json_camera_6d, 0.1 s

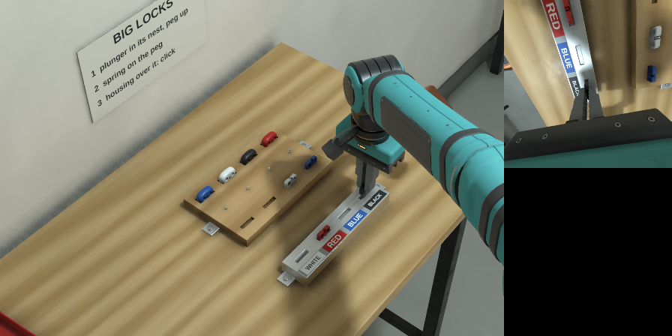R 200 24 1472, 3 69 72, -76 -45 46, 6. Camera 1141, -3 -69 -72
{"arm": {"position": [0.200, 0.024, 1.472], "rotation": [-0.644, 0.570, -0.511, -0.765, -0.448, 0.463], "gripper": 0.006}}

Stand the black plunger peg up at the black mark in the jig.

{"arm": {"position": [0.199, 0.027, 1.473], "rotation": [-0.644, 0.570, -0.511, -0.765, -0.449, 0.462], "gripper": 0.000}}
